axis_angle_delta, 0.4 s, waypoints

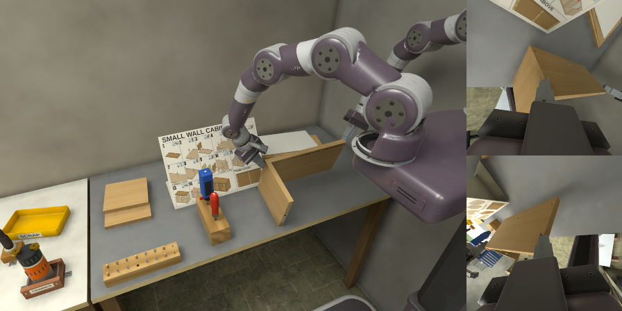R 465 -114 1013, -6 53 -85, -30 -82 -49, 0. L 465 273 1008, 3 -52 -85, 22 -83 52, 0. Base. Camera -307 698 1659, 76 -31 -57, -39 -92 -2

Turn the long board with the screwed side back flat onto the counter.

right position: 3.6 0.5 -2.9; rotation: 0.05 -1.00 0.01 12.1
left position: 3.5 -0.6 -2.9; rotation: -0.09 -0.99 0.04 11.8
base: 0.0 0.0 0.0
